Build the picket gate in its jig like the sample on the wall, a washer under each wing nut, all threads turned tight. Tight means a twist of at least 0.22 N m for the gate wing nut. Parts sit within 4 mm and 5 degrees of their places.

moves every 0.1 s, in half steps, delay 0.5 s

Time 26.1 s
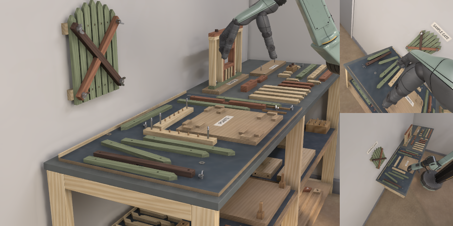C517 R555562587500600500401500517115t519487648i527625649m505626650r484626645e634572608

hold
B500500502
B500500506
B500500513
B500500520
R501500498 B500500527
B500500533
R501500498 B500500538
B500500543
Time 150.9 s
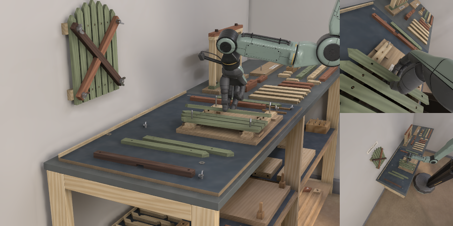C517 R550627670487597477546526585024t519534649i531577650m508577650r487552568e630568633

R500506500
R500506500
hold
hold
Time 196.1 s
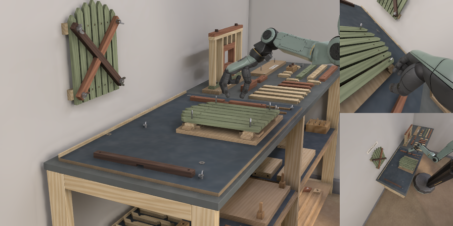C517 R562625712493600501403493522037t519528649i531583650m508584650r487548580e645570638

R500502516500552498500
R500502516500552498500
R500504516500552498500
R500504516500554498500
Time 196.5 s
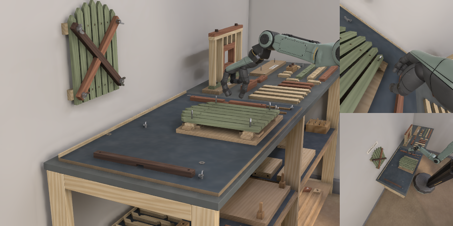C517 R563625715495600503417494555037t519528649i531583650m508584650r487548580e647571633

R499502519498556499500
R499504521498556499500
R500502523498556499500
R501502522498558499500
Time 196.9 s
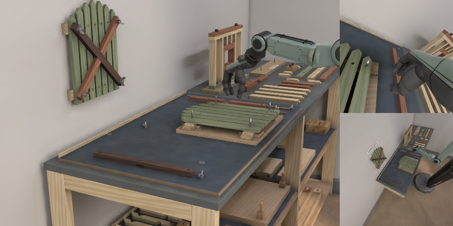C517 R563626720497600503449496586037t519528649i531583650m508584650r487548580e645571634

R501502522498558499500
R500504525498554500500
R499506527498550500500
R501510529498540499500
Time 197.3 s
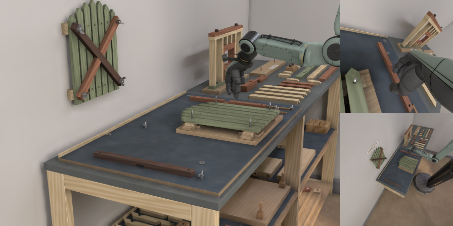C517 R563627724499600503488497599037t519528649i531583650m508584650r487548580e638569638

R502516526498520499500
R503516520
R502508510
hold
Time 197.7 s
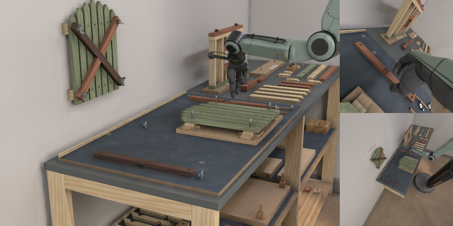C517 R563628729500600501531499595037t519528649i531583650m508584650r487548580e627566646

hold
hold
R498512500t501502500m500499500
R500522500t501506499i500498500m500497499r500500499
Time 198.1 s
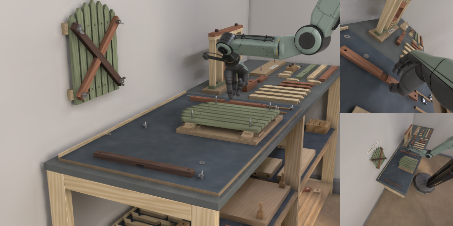C517 R564631734500600499548500588037t519528649i531583650m508584650r487548580e620562653

R500528500t501502500i500500501m500499500r500500499
R500530500t500499500r499500500
R500526498i500501500r500500501
R501520498
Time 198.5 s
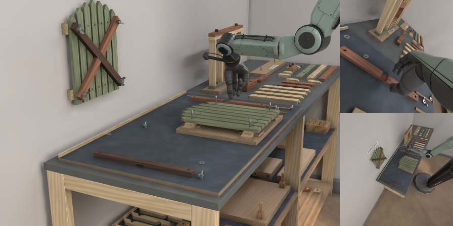C517 R564631735500600500548500588037t519528649i531583650m508584650r487548580e620562653

R500510500
hold
hold
R500502500t500501500i500499500m500498500
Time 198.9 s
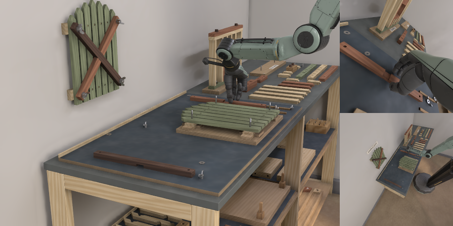C517 R564637735500600500548500588033t520531648i531583650m508583650r487548579e619561654

Rt500505500i500496500m500495500
hold
Ri500495500m500495500
Rt500505500i500495500m500495500
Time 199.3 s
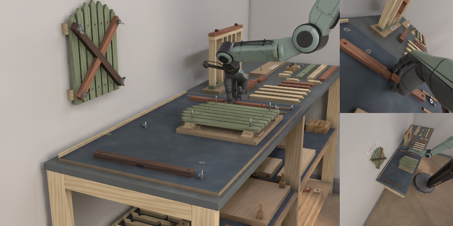C517 R564639734500600500548500588035t519529648i531583650m508583650r487548580e618561654

R502502500502502500500t500505500i500495500m500495500
Rt500506500i500495500m500495500
R502502500500500500500t500507500i500495500m500494500
Rt500502500i500495500m500500499
Rt501508498i500498499m500497498r500500499
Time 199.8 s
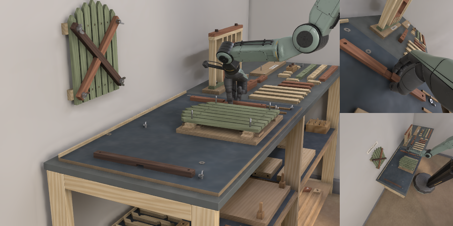C517 R563639734500600500548500588028t519531649i531579650m508578650r487548580e618561654

Rt502518494i499494497m499493496r500500497
Rt503528491i498490496m499488495r500500496
Rt503528491i498488496m499487495
R500502502r500500496
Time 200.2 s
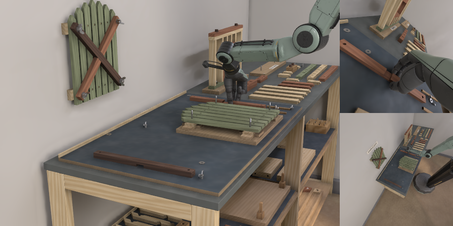C517 R563639734500600500548500588022t519533650i531574650m508574651r487548580e618561654

hold
Rm499488495r500500497
Rr500501497
R500500500
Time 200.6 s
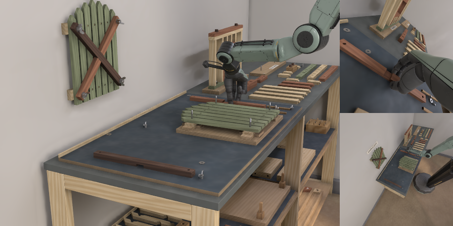C517 R564639734500600500548500588020t519535649i531574650m508573650r487549577e618561654

R500484498r500501497
R499462494500498500500
R497442488500490500500t502526491r500501497
R497434480500480500500
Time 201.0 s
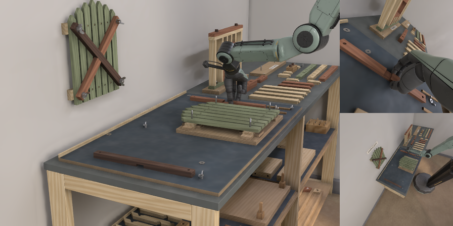C517 R564639734500600500548500588019t519534649i531573650m508573650r487549574e618561654

R496436476500464500500
R494446475500450500500r500501499
R493454471500444500500
R492460467500444502500
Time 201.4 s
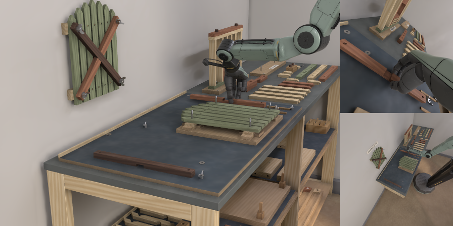C517 R563635734500600500548500588019t519535649i531573650m508573650r487550570e619562653

R493468463500444502500
R492476459500444500500
R491484457498442500500
R491490457499442502500
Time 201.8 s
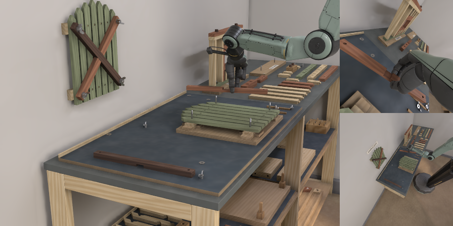C517 R563622729500600500524500597019t519535649i531573650m508573650r487551568e628566646

R491494455499444502500
R491498455498444500500
R491500455498444500500
R491502455499444502500
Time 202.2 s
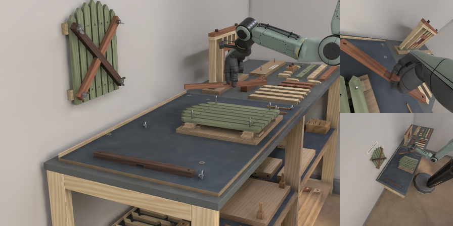C517 R561614721500600500481500598019t519535649i531573650m508573650r487551568e638569639

R491502455499444502500
R491502455498444500500
R491502455498442500500
R488504453498442500500
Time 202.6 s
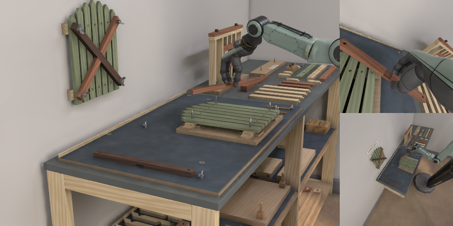C517 R559613711500600500441500581019t519535649i531573650m508573650r487551568e644571634

R488504451498444499500
R489504449496444499500
R488504445496442499500
R488506443498444499500
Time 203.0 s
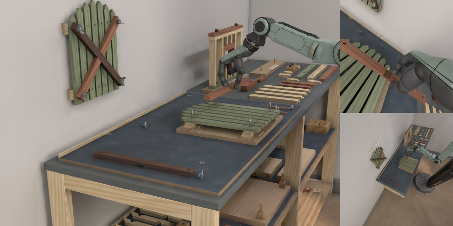C517 R557613701499600500413499549019t519535649i531573650m508573650r487551568e647571632

R487510439498456500500
R487514439496470499500
R492518451498484499500
R494518468
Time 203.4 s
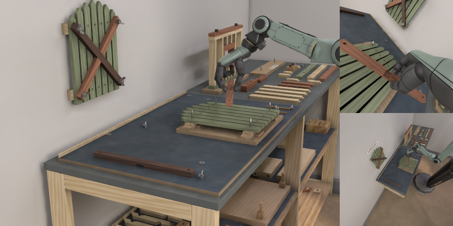C517 R554613690500600499400500507019t519535649i531573650m508573650r487551568e645571634

R498512484
R499504496
R500500500498500500500
hold
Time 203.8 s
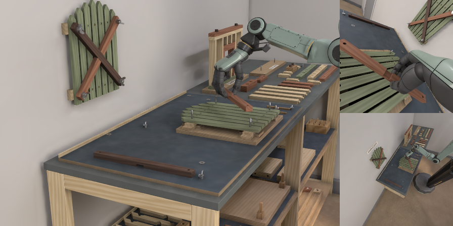C517 R551615677500600499403500474019t519535649i531573650m508573650r487551568e643570635

hold
R500502500
R500504502502498501500
R502504501
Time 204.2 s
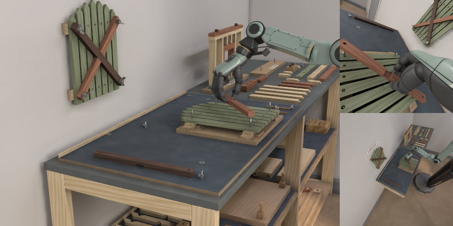C517 R551618673500600499404500472019t519535649i531573650m508573650r487551568e644571633

hold
R500502500500498500500
hold
hold
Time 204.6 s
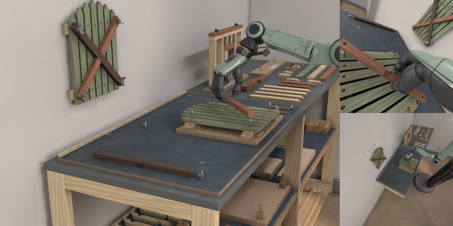C517 R551618673500600498404500471019t519535649i531573650m508573650r487551568e644571634

hold
hold
R500502500
hold
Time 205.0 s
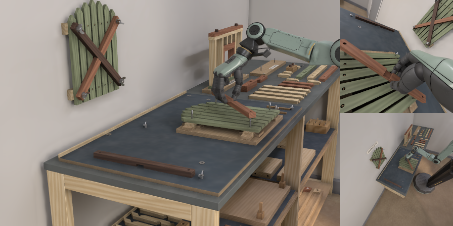C517 R551619673500600499405499470019t519535649i531573650m508573650r487551568e645571633

R500502500
R500504500t501525492i498487495
R502506500
R502508500
R500508500
R500506500
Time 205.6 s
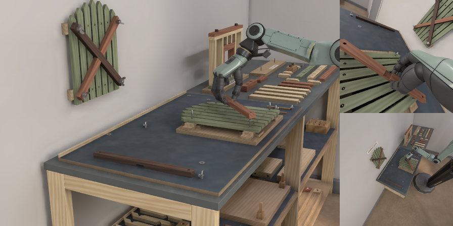C517 R551619673500600499405499470019t519535649i531573650m508573650r487551568e645571633

hold
hold
hold
R500490500
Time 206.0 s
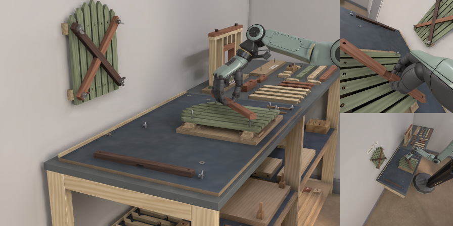C517 R551621673500600499405499470019t519535649i531573649m508573650r487551568e645571633

R500482500
R500482500
R500488500502500501500
R500494500
hold
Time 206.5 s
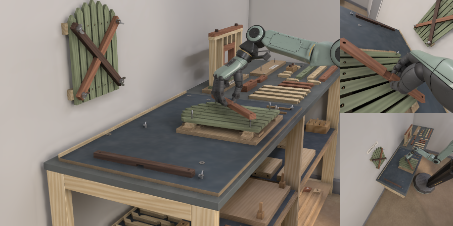C517 R551622673500600499405499470019t519535649i531573649m508573650r487551568e645571633

hold
R500502500500502500500
hold
R500502498500502500500
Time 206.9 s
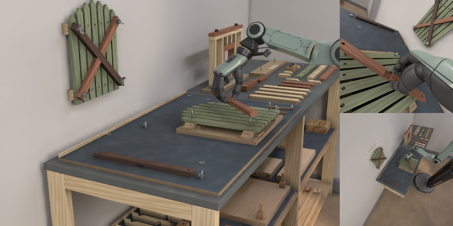C517 R551618673499600500405499470019t519535649i531573649m508573650r487551568e645571633

R500504498
hold
hold
hold
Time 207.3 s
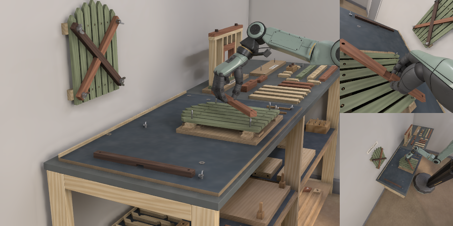C517 R551618673499600500404499471019t519535649i531573649m508573650r487551568e645571633

R500500500
R500502500
Rt503526492
R500502502
R500504502
R500504502
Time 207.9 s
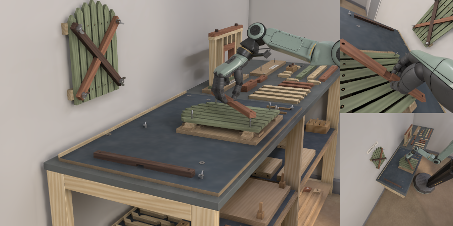C517 R551619673499600500404499472019t519535649i531573649m508573650r487551568e645571633

R498502500
R498502499
hold
R501500498
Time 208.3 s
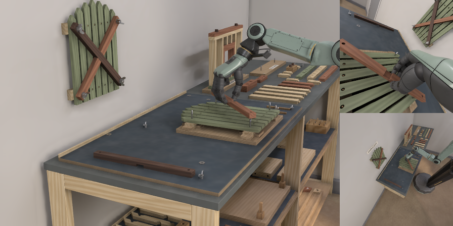C517 R551619673499600500404499471019t519535649i531573649m508573650r487551568e645571633

R502500500
hold
R500500502
R499500502
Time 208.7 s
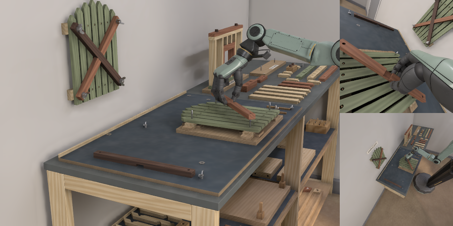C517 R551620673499600500404499472019t519535649i531573649m508573650r487551568e645571633

R498502500
R500502500
R500504500
R500506500
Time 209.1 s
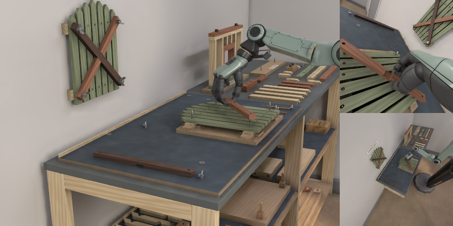C517 R551620673499600500404499471019t519535649i531573649m508573650r487551568e646571633

hold
hold
hold
R500502500
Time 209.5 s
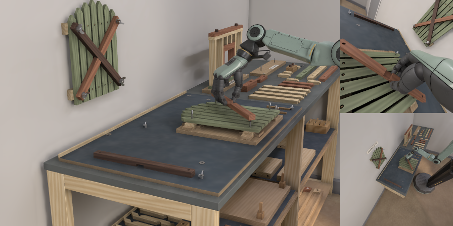C517 R551621673499600500404499471019t519535649i531573649m508573650r487551568e645571633

R500504500500500498500
R500506500
R498506500
R500506500
R502506501
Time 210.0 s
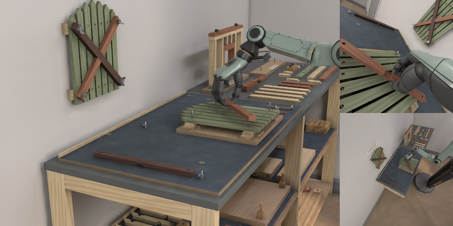C517 R551622673499600500404499472019t519535649i531573649m508573650r487551568e645571633

R502506500
R500504500
R498504499
R497506497
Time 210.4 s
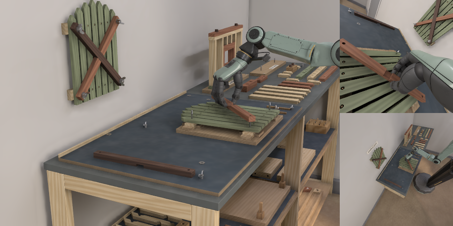C517 R551623673500600500404500472019t519535649i531573649m508573650r487551568e645571633

hold
R502506500
R502506501
R502508501
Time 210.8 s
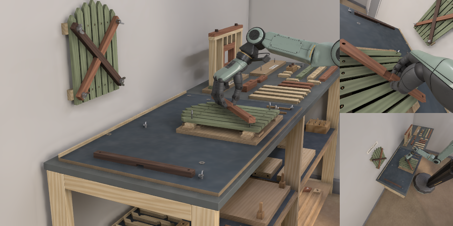C517 R551623673500600500404500471019t519535649i531573649m508573650r487551568e645571633

R500508502
hold
R500510500
R500512500
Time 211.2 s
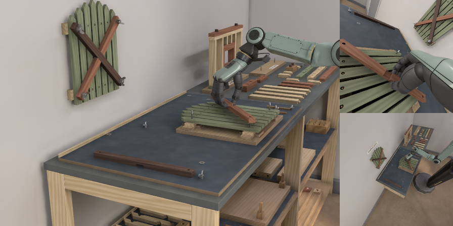C517 R551623673500600500404500472019t519535649i531573649m508573650r487551568e645571633

hold
hold
R500508500
R500504500
R500502500
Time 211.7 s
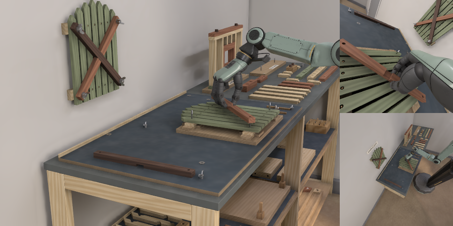C517 R551623673500600500404500471019t519534649i531572649m508573649r487551568e645571633

R500498500498500500500
R502500501
R502504501
R500504500
R498504500
R496504501
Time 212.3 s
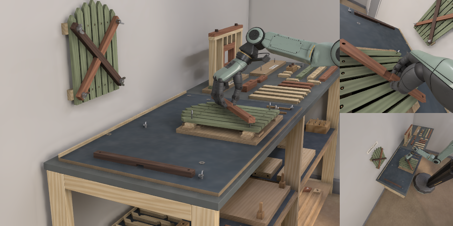C517 R551623673500600500404500471019t519534649i531573649m508573649r487551568e645571633

R496504501
hold
R500506500
R502506501
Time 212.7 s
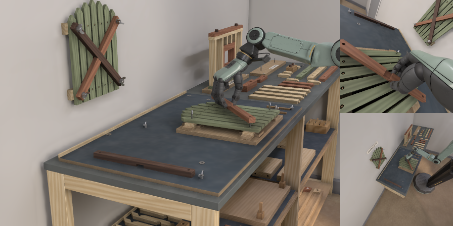C517 R551623673499600500404499471019t519534649i531573649m508573650r487551568e645571633

R502506500
hold
R500506498
R496508501
hold
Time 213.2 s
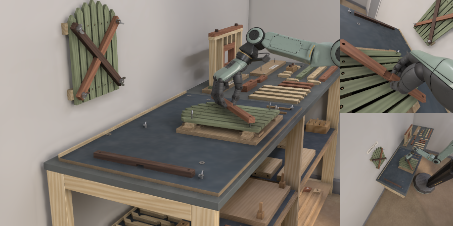C517 R551623673500600500404499471019t519534649i531573649m508573649r487551568e645571633

hold
R499508502
R502508501
R504508499
R501508498
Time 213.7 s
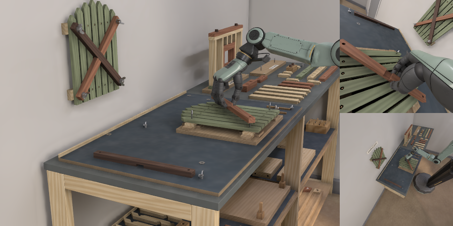C517 R550623673499600500404499471019t519534649i531572649m508572649r487551568e645571633

R500510498
hold
R500512500
hold
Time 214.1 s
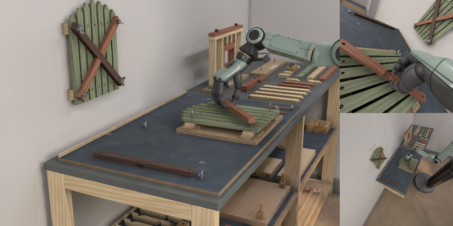C517 R551623673499600500404499471019t519535649i531573649m508573649r487551568e645571633

hold
R500508500
R500506500
R498502500498500499500
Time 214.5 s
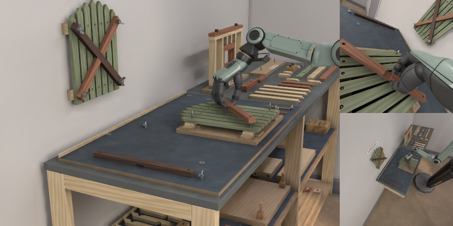C517 R551623673499600500404499472019t519534649i531572649m508573649r487551568e645571633

R500500500
R502502501
R502504501
hold
R498504500
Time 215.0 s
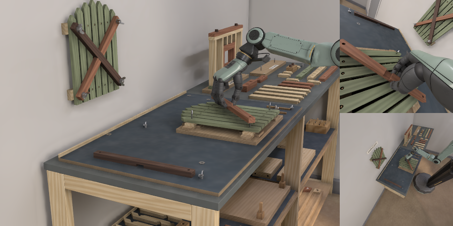C517 R551623673500600499404499471019t519534649i531572649m508573649r487551568e645571633

R496506499
R495506497t503527491i497488496m499489496
R498506499
R500506500
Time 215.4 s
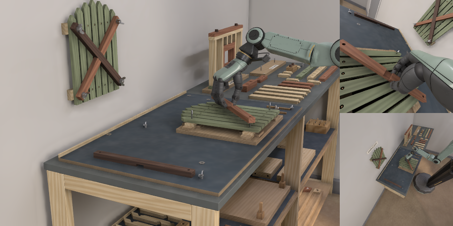C517 R551623673500600499404499471019t519534649i531573649m508573649r487551568e645571633

R502506501
R503506503
R500506502
R498508500
